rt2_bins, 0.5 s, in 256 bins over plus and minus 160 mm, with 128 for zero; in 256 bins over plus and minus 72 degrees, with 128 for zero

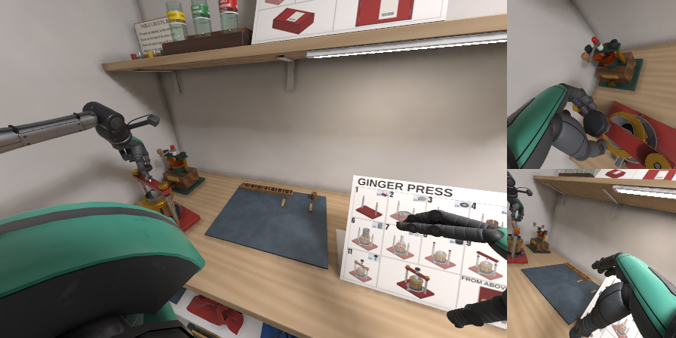R 374 0 272, -4 64 -77, 49 68 54, 96, tips 15 -12 123, 21 106 124, 4 106 125, -13 107 122, -28 104 102. L 178 725 263, 0 0 -100, -34 -94 0, 51, tips 15 -14 125, 24 -79 125, 6 -79 126, -10 -41 65, -21 -39 59. Base. Head 46 26. Camera 97 66 527, 59 64 -48, 71 -70 -5

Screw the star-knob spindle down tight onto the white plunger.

0 128 128 128 128 128 128 0 128 128 128 128 128 128 128 128 128 128 128 128 128 128 128 128 128 128 128 127 211 154 128 122 128 128 134 128 129 134 128 128 128 128 128 128 128 128 128 128 128 128
